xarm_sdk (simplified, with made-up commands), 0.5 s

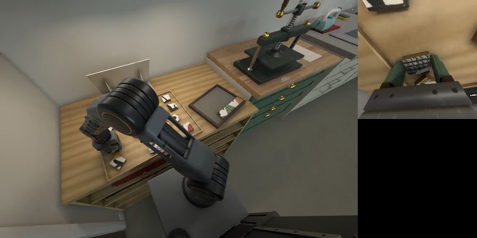R 414 297 26, 0 0 -100, -12 -99 0, 63. Base. Head -27 54. Camera 5 133 666, 52 -27 -81, -46 -89 0
arm.set_servo_cartesian([414.0, 296.6, 25.9, 179.9, -0.2, -6.9])
arm.set_gripper_position(568)
base.move(0.0, 0.0, 0.0)
head.move(-27.3, 54.0)

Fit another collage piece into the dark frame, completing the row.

arm.set_servo_cartesian([414.2, 296.7, 25.4, 179.9, -0.3, -6.9])
arm.set_gripper_position(468)
